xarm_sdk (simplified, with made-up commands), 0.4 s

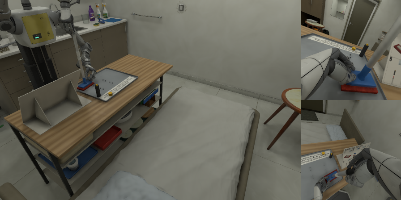R 563 -12 1290, -14 22 -97, 53 -80 -26, 19, tips 16 33 133, 25 71 136, 6 68 135, -11 65 131. L 556 35 872, 25 -79 -57, -95 -30 -1, 10, tips 16 -38 135, 25 -64 136, 7 -64 136, -11 -44 71. Base. Camera 1727 -875 1630, -41 70 -58, 86 51 0
right.set_servo_cartesian([562.9, -11.7, 1289.7, -165.0, -0.5, 33.5])
right.set_gripper_position(159)
right.move_thumb(15.8, 33.5, 133.4)
right.move_index(25.3, 70.6, 135.6)
right.move_middle(6.1, 67.7, 134.7)
right.move_ring(-11.3, 64.6, 131.4)
left.set_servo_cartesian([556.1, 34.6, 872.5, -178.9, -55.5, -73.6])
left.set_gripper_position(84)
left.move_thumb(16.4, -37.7, 134.7)
left.move_index(25.3, -63.9, 135.7)
left.move_middle(7.2, -64.3, 135.6)
left.move_ring(-10.7, -43.6, 71.2)
base.move(0.0, 0.0, 0.0)

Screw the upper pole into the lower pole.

right.set_servo_cartesian([564.1, -12.4, 1289.0, -165.0, -0.4, 32.7])
right.set_gripper_position(238)
right.move_thumb(14.7, 27.3, 133.6)
right.move_index(25.2, 76.5, 135.5)
right.move_middle(6.1, 74.7, 134.7)
right.move_ring(-11.3, 72.7, 131.4)
left.set_servo_cartesian([556.4, 34.6, 860.4, -180.7, -54.8, -71.8])
left.set_gripper_position(131)
left.move_thumb(16.8, -37.5, 134.7)
left.move_index(25.3, -64.1, 135.7)
left.move_middle(4.6, -75.2, 140.5)
left.move_ring(-10.7, -43.7, 71.0)
base.move(0.1, -0.1, 0.0)
